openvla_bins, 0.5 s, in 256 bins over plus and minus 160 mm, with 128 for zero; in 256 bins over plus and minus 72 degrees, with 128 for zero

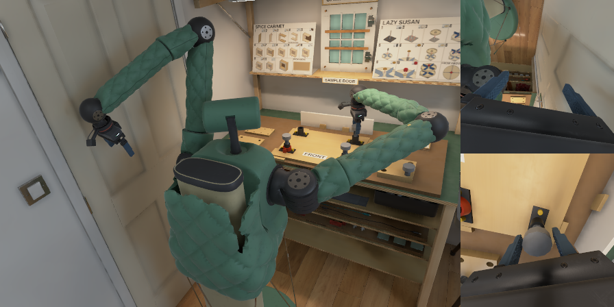R 688 -134 1723, 14 85 52, 10 -53 84, 60. L -434 -21 1251, 20 61 77, -82 -33 47, 110. Base. Camera 991, -14 -85 -51

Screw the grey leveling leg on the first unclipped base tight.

128 128 127 114 39 74 138 128 128 128 128 128 128 255 128 128 128
